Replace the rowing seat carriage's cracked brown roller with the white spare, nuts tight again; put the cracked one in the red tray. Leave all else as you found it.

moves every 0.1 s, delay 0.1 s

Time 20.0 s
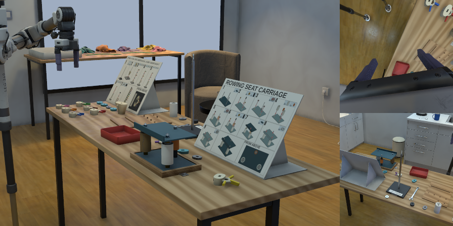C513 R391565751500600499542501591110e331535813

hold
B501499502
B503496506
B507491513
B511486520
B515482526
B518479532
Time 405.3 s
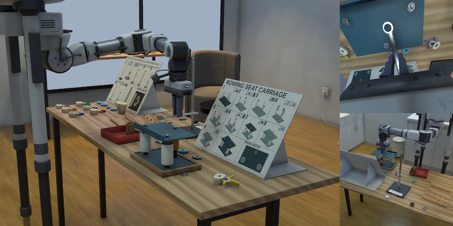C513 R511594647500600500445500584013e473534732

R514500448500499500500
R512502451
R508509467499499499500
R504516484
R502513496
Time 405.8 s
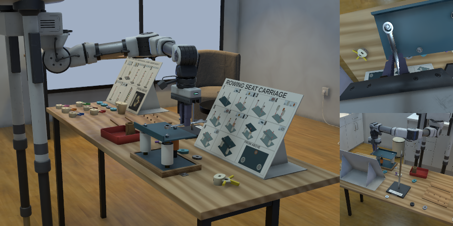C513 R517597625500600500444500583013e481535708

hold
hold
hold
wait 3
R500503500500502500500
R499506499500503501500
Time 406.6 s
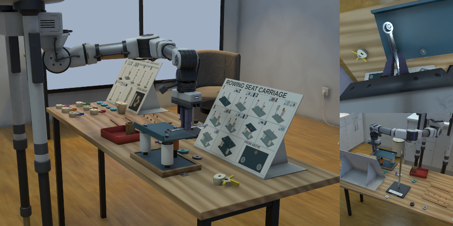C513 R517599624500600500444501583013e481537707

R499506499
R499504500500501500500
R500503500500502500500
R501502500500502500500
R500501501501499500500
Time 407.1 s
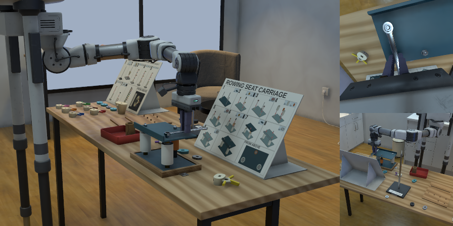C513 R517602624499600499448500585013e481539707

R499501502501497499500
R499501500500499499500
R500501498500503500500
R500501499501501500500
R500501501501498500500
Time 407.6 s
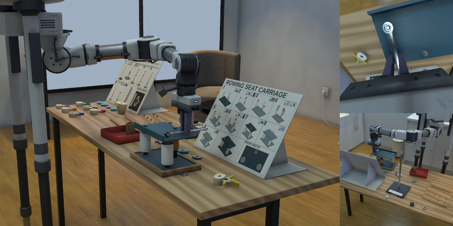C513 R516602624500600500447500585013e481539706

R501500501500499500500
R501499499499502500500
hold
R500500501500500500500
hold
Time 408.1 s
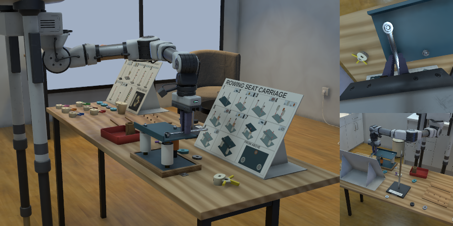C513 R517602624500600500448500585013e481539706

hold
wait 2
R501500500501501499500
R501499499501502498500
R500499501501500498500
R500500502501497499500
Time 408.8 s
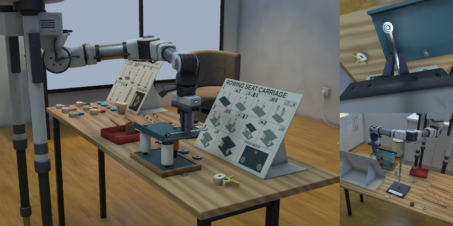C513 R517602624500600500448500585013e481539706

R500500501501499500500
R502500499500503500500
R501500500500501499500
R499500502500497499500
hold
